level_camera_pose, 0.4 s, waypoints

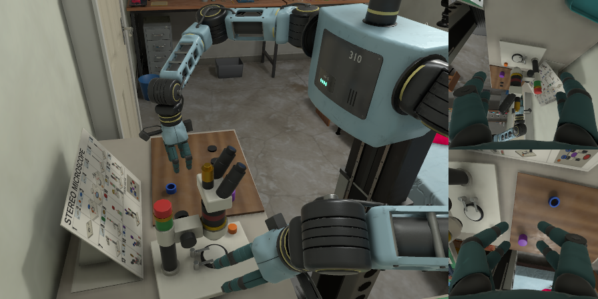R -122 601 769, 10 99 -3, -36 6 93, 44, tips 18 -30 131, 19 30 131, -19 30 131, -19 -30 131. L 63 464 337, -25 84 49, -89 0 -46, 112, tips 19 66 131, 19 -66 131, -19 -66 131, -19 66 131. Base. Camera 811, 1 59 81, 100 -1 0
R469650442510599497464506593044t500500500i500500500m500500500r500500500 L516616334475584549411500454112t500500500i500500500m500500500r500500500 B500500500

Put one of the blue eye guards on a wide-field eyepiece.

R463671456518598491522505597045r500499500
